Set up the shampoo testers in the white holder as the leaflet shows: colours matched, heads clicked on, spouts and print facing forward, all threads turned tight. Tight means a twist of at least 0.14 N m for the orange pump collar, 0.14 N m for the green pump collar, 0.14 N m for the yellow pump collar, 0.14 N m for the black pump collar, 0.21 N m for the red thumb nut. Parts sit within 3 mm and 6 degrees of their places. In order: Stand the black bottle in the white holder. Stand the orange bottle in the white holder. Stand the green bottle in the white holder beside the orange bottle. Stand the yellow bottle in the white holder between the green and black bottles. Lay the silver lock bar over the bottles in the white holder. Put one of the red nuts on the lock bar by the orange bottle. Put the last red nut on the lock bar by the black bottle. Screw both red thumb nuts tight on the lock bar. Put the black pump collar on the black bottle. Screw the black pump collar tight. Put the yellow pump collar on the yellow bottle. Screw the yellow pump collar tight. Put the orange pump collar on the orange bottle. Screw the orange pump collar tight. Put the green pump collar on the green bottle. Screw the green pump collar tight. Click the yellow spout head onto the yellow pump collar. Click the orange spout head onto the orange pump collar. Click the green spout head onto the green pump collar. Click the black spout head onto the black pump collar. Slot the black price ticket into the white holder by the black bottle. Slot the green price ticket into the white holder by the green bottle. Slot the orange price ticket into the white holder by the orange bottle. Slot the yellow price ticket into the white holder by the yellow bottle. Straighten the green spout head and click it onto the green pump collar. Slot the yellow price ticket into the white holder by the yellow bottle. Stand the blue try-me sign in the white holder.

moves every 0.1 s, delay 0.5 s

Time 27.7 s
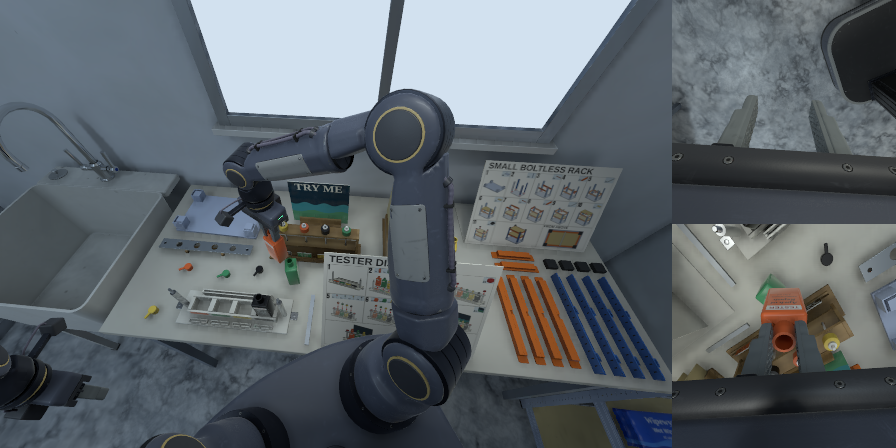C552 R450639345501600500415500553020e517547323 L374656264500600500600500491050e408537227 E475552

R454520481500488501500
R455519482500488501500
R454520482500488501500
R455519482500488501500
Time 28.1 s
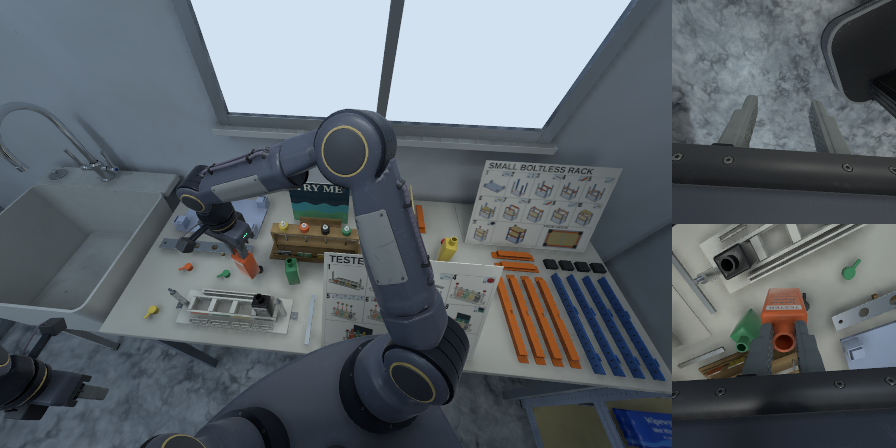C552 R429646336501600500407501537020e500555324 L374656264500600500600500491050e409537227 E475552

R463516485500490500500
R475511490500493500500
R487505495500496501500
hold
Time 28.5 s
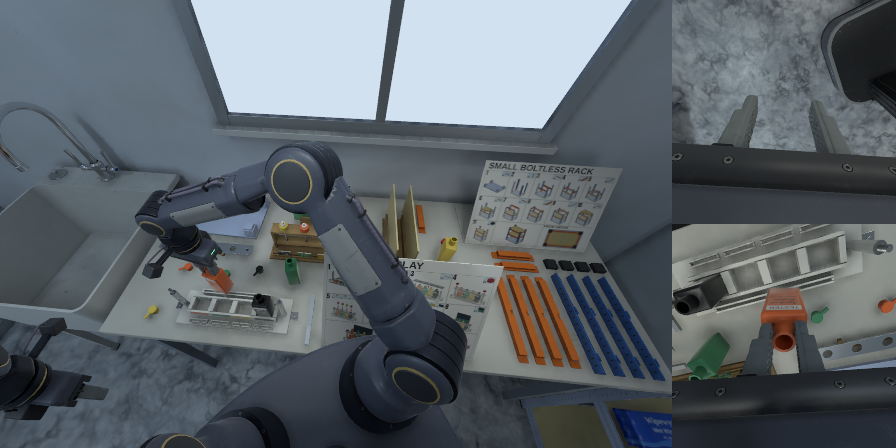C552 R410655328501600500402501520020e482568321 L374656264500600500600500491050e409537227 E475552

hold
hold
R501499499
hold
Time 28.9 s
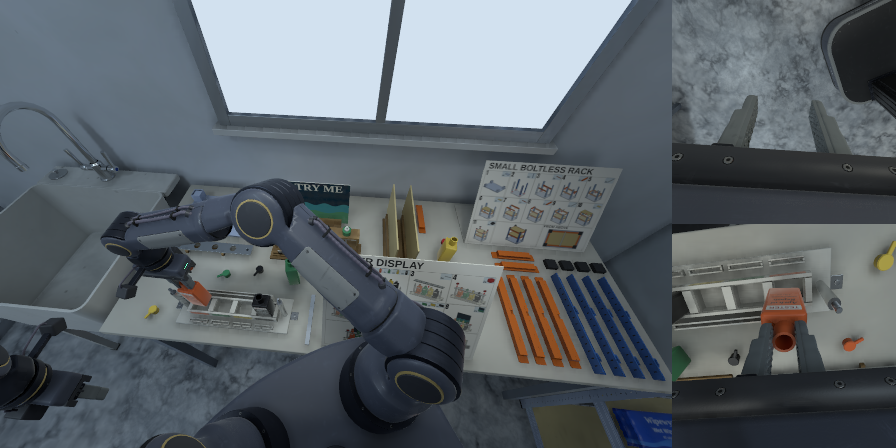C552 R398661323501600500400501509020e472578317 L375656264500600500600500491050e409537227 E475552

R502499499
hold
hold
hold
R502499499501500500500
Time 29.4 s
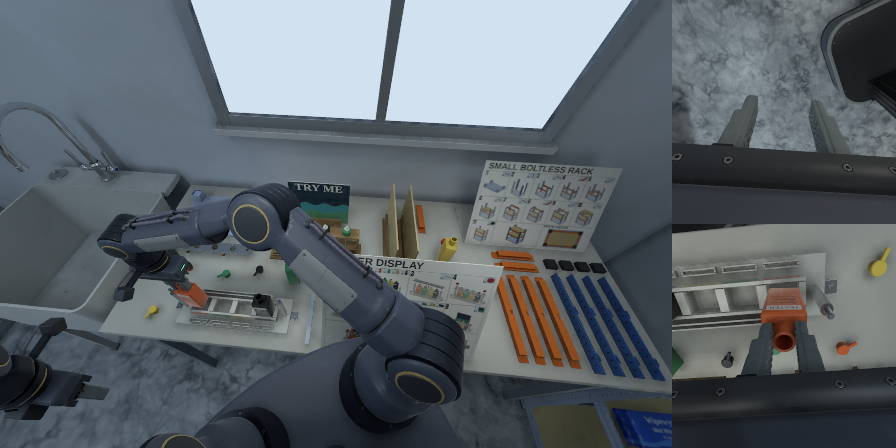C552 R397661323500600500400500509020e472578317 L375656264500600500600500491050e409537227 E475552

R502501499
R502502499501499500500
R502504499
R502504499
R501504500
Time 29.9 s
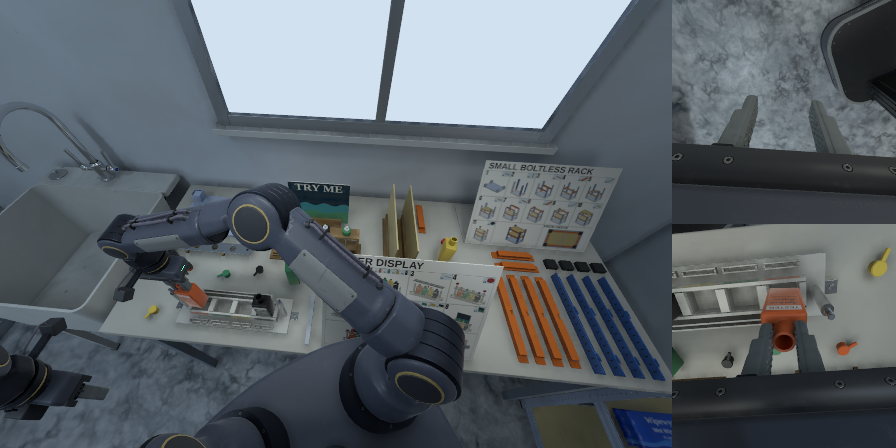C552 R398661323500600500400500509020e472578317 L375656264500600500600500491050e409537227 E475552

R501504500
R501504500
R502504500
R502504500
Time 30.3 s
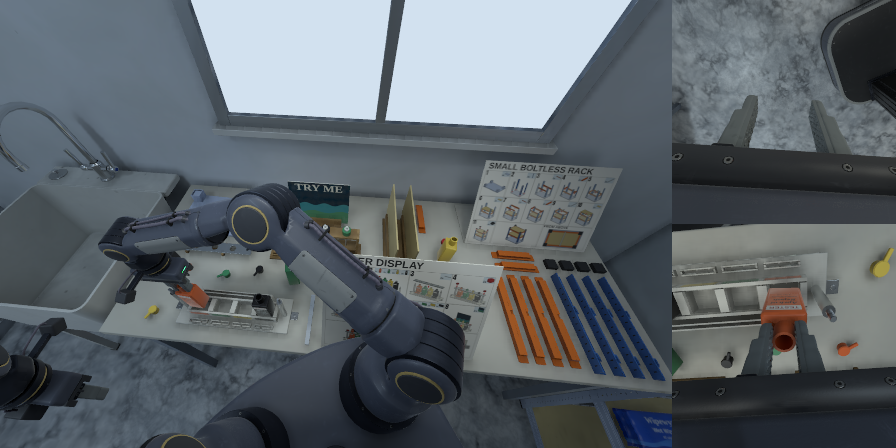C552 R398662323500600501400500508020e472578317 L375656264500600500600500491050e409537227 E475552

R502505499
R501505499
R501505500501500500500
R501499500500500500500
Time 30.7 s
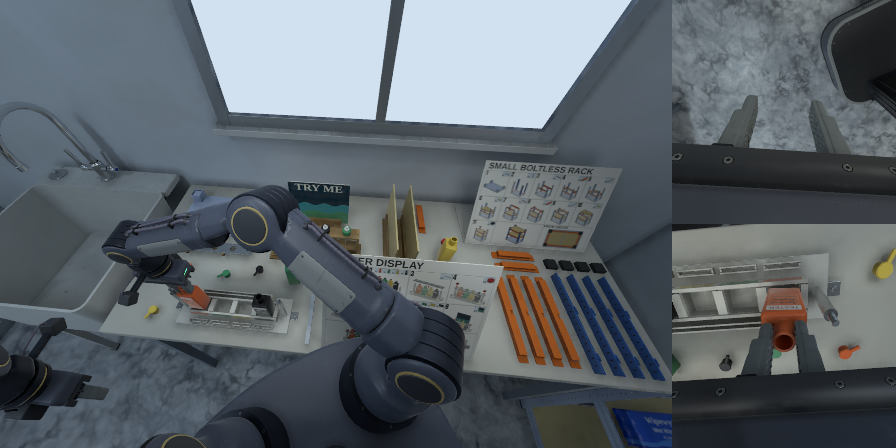C552 R398665323500600501400500508020e471579317 L375656264500600500600500491050e409537227 E475552

hold
hold
R502498499
hold
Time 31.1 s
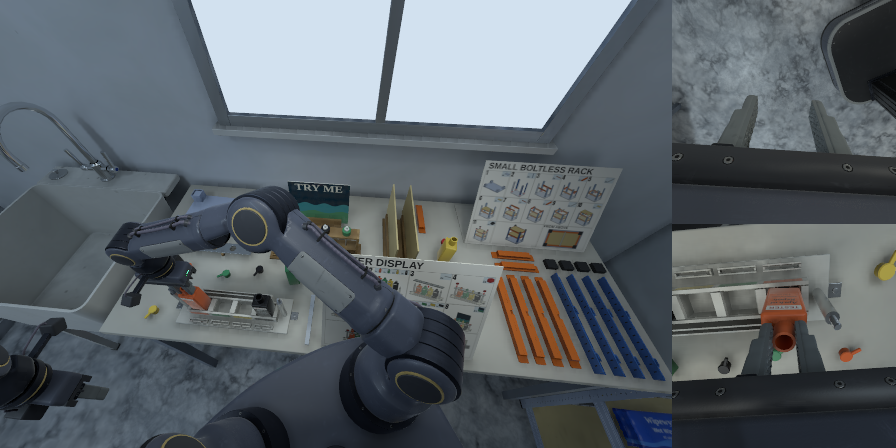C552 R398666323500600501400500507020e471580317 L374656264500600500600500491050e409537227 E475552

hold
hold
R501499500501500500500
R501501500
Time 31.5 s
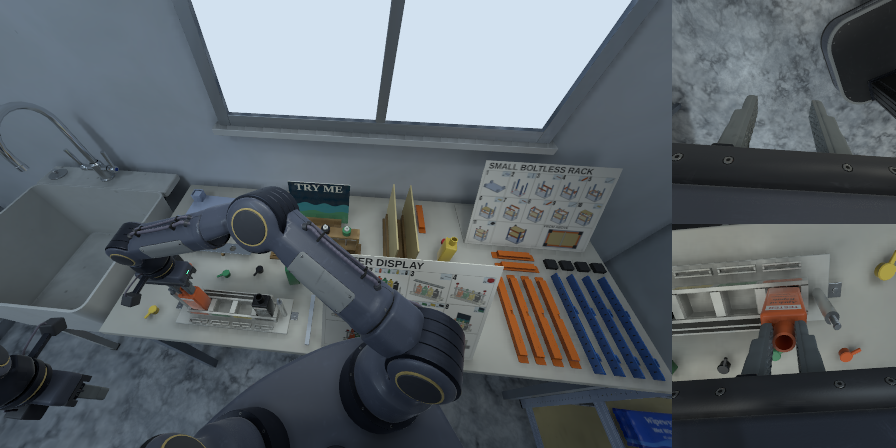C552 R398666323500600501400500508020e471580317 L374656264500600500600500491050e409537227 E475552

R502502500
R502504500
R502504500
R501504500
R502504500
R502504500
